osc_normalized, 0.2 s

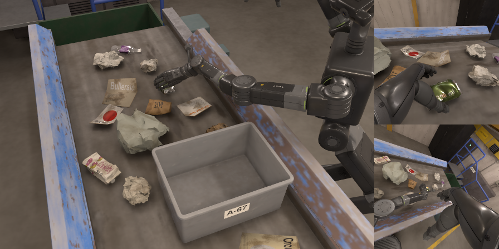R 364 66 535, 0 0 -100, 100 0 0, 96, tips 15 -12 123, 21 106 124, 4 106 125, -13 107 122, -28 104 102. L 779 61 56, 52 -34 -78, -64 -76 -9, 93, tips 15 7 124, 21 -101 126, 4 -101 125, -13 -102 122, -28 -101 104. Camera 122 1269 1085, 29 -65 -70, -91 -41 -1

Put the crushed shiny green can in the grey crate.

[0.000, 0.000, 0.000, 0.000, 0.000, 0.000, -1.00, 0.000, 0.000, 0.000, 0.000, 0.000, 0.000, 0.000, 0.000, 0.000, 0.000, 0.000, 0.000, 0.000, 0.000, 0.000, -0.002, -0.002, -0.031, -0.002, 0.001, 0.009, -0.93, 0.000, 0.000, 0.000, 0.000, 0.000, 0.000, 0.000, 0.000, 0.000, 0.000, 0.000, 0.000, 0.000, 0.000, 0.000]
